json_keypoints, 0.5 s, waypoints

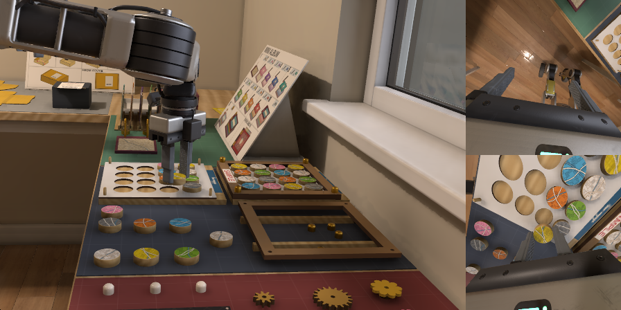R 457 -190 56, 0 0 -100, 96 27 0, 36. L 324 240 249, 0 0 -100, 0 -100 0, 110. Base. Camera -91 -1027 384, 61 74 -27, 78 -62 7
{"right": {"points": [456.7, -190.6, 175.9, 429.9, -198.1, 55.9, 484.0, -182.8, 56.0]}, "left": {"points": [324.3, 239.6, 369.5, 324.4, 174.7, 249.4, 324.4, 304.7, 249.5]}, "base": [0.0, 0.0, 0.000]}

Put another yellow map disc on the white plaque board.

{"right": {"points": [457.5, -167.5, 165.7, 448.2, -169.8, 45.6, 467.7, -164.3, 45.7]}, "left": {"points": [324.3, 239.6, 369.3, 324.4, 174.7, 249.2, 324.4, 304.7, 249.3]}, "base": [-0.1, 0.1, 0.000]}
